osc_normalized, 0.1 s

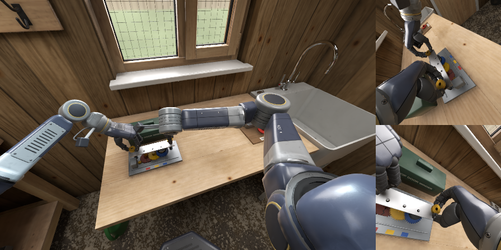R 505 -70 88, 0 0 -100, 98 -17 0, 18, tips 14 29 124, 24 64 125, 7 62 124, -10 40 61, -21 39 54. L 507 95 86, 0 1 -100, 4 100 1, 19, tips 14 -28 124, 25 -63 126, 6 -62 125, -9 -40 61, -21 -39 55. Base. Head -18 43. Camera 113 -25 544, 69 -23 -69, -31 -95 0

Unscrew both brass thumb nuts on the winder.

[0.001, -0.002, 0.002, -0.003, 0.000, 0.274, 0.93, 0.000, 0.000, 0.000, 0.000, 0.000, 0.000, 0.000, 0.000, 0.000, 0.000, 0.000, 0.000, 0.000, 0.000, 0.000, -0.003, 0.001, 0.003, -0.005, 0.003, 0.287, 0.90, 0.000, 0.000, 0.000, 0.000, 0.000, 0.000, 0.000, 0.000, 0.000, 0.000, 0.000, 0.000, 0.000, 0.000, 0.000, 0.000, 0.000, 0.000, 0.000, 0.000]
